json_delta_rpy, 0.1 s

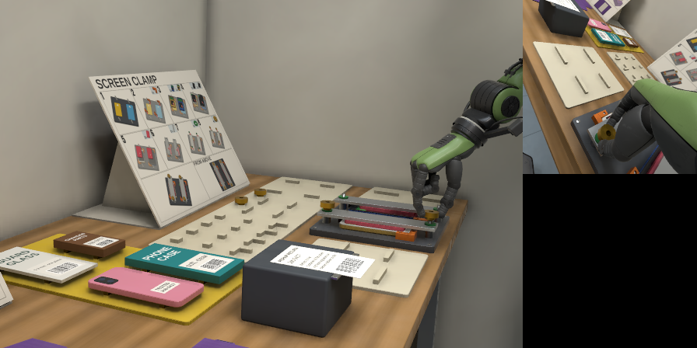R 178 -206 61, 3 2 -100, 100 -3 3, 10, tips 15 30 124, 15 66 125, 7 45 63, -10 43 56. Base. Camera 726 816 345, -22 -95 -20, -97 22 4

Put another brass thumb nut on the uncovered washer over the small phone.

{"arm": {"position": {"x": 0.3, "y": -0.1, "z": -0.1}, "grip": 0.00}}
